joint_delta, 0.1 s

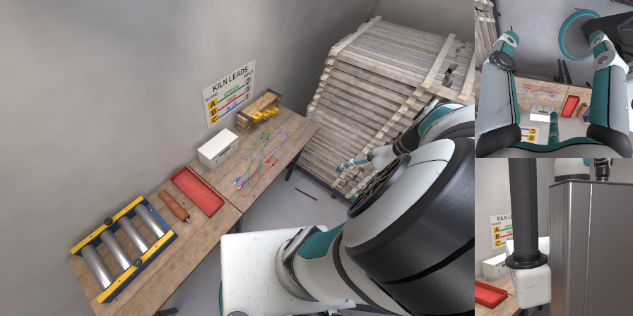R joints 53 -15 131 1 64 -143, 276 -249 464, 0 0 -100, 0 100 0, 158, tips 0 -90 147, 85 -28 147, 53 73 147, -53 73 147, -85 -28 147. Torso joints 857. Base. Camera 34 192 975, 58 -6 -81, -9 -100 1

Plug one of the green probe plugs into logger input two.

R487495502497503514500 B507476519
